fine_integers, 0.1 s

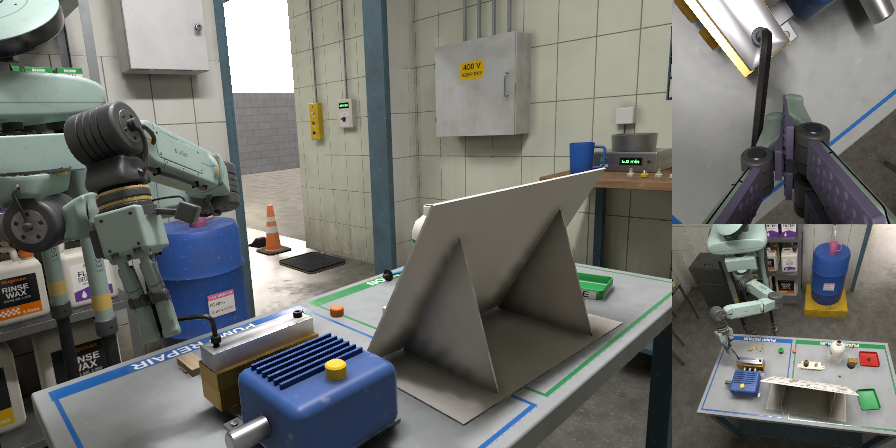R 770 -96 133, 28 -2 -96, 63 -75 20, 0. Base. Camera 1293 -399 361, -60 77 -20, 79 60 -6
77038,-9612,13274,27987,10644,3947,0,0,0,0

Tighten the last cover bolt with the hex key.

74733,-4599,13174,28024,10674,3829,0,-14,3,3
